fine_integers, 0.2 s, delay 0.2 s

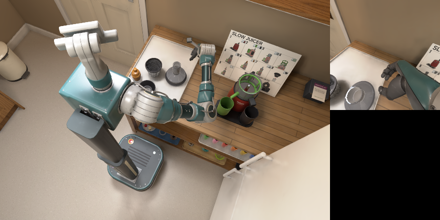R 603 -161 1002, -16 36 -92, 99 3 -16, 24, tips 15 27 125, 24 66 125, 6 67 126, -10 40 66, -22 39 60. Base. Camera -212 -374 2151, 35 17 -92, 43 -90 0
60295,-16102,100239,-19475,-19557,-2039,2384,1522,2740,12456,2358,6597,12500,636,6651,12558,-978,4032,6609,-2161,3877,5981,0,0,0

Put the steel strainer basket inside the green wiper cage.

59334,-6048,97788,-18326,-19633,-1410,2442,1533,2706,12463,2360,6603,12499,635,6670,12565,-983,4031,6615,-2132,3879,5922,-1,-2,-5
